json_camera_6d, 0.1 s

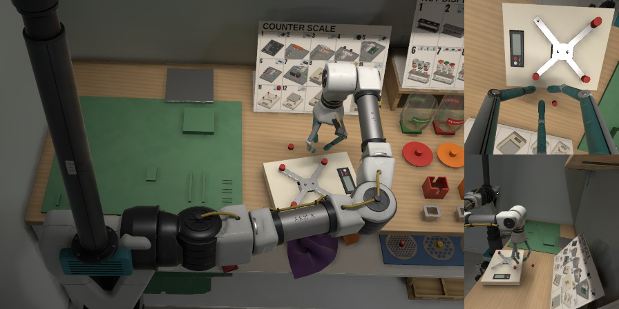R 258 -27 1611, -4 57 82, -96 -24 12, 30, tips 0 -21 199, 18 10 200, -19 11 200. Base. Camera 2161, 5 -59 -81
{"arm": {"position": [0.258, -0.027, 1.611], "rotation": [-0.271, 0.783, -0.560, -0.962, -0.244, 0.125], "gripper": 0.030, "thumb": [0.000, -0.021, 0.199], "index": [0.018, 0.010, 0.200], "middle": [-0.019, 0.011, 0.200]}, "base": [0.000, 0.000, 0.000]}

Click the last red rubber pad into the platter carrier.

{"arm": {"position": [0.243, -0.037, 1.621], "rotation": [0.156, 0.811, -0.563, -0.987, 0.104, -0.125], "gripper": 0.030, "thumb": [0.000, -0.021, 0.200], "index": [0.018, 0.010, 0.200], "middle": [-0.019, 0.011, 0.200]}, "base": [0.000, 0.000, 0.000]}
